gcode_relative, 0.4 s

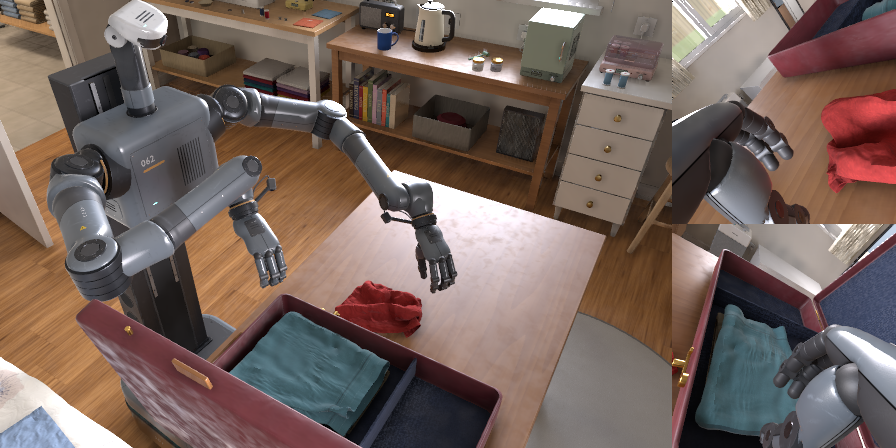R 444 -32 204, 7 -4 -100, 93 -37 8, 36, tips 17 20 123, 26 73 125, 6 73 124, -15 73 121. L 678 291 56, 14 -11 -98, -85 50 -17, 46, tips 16 -15 123, 26 -78 125, 6 -78 125, -15 -78 121. Base. Camera 1116 -671 1054, -48 62 -62, 80 60 -2

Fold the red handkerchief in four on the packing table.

T1 G91 G1 X0.0 Y0.0 Z0.0 A0.0 B0.0 C0.0 S35.7
T2 G91 G1 X1.2 Y-14.6 Z-0.6 A-3.0 B-5.5 C-11.4 S46.2
T2 M100 (thumb) 1.0 -0.8 0.1
T2 M100 (index) -0.2 1.1 0.0
